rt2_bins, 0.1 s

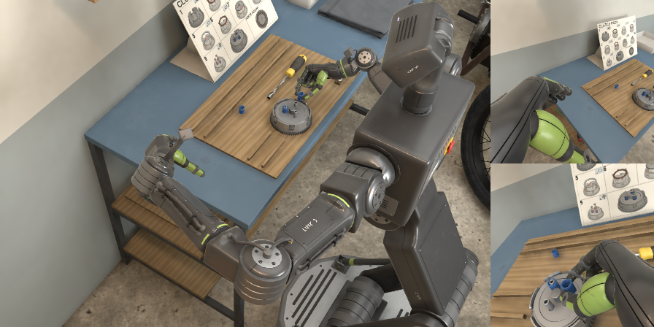R 419 -264 97, 15 81 -57, 99 -17 1, 6, tips 16 32 124, 16 60 126, 6 44 67, -10 41 60, -22 40 54. L 424 306 358, -21 -61 -77, -94 33 -1, 96, tips 15 12 123, 21 -106 124, 4 -106 125, -13 -107 122, -28 -104 102. Base. Camera -167 980 1434, 34 -53 -78, -84 -55 1

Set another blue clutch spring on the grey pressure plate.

0 129 131 126 128 128 128 255 128 128 128 128 128 128 128 128 128 128 128 128 128 128 128 128 128 128 128 128 128 0 128 128 128 128 128 128 128 128 128 128 128 128 128 128 128 128 128 128
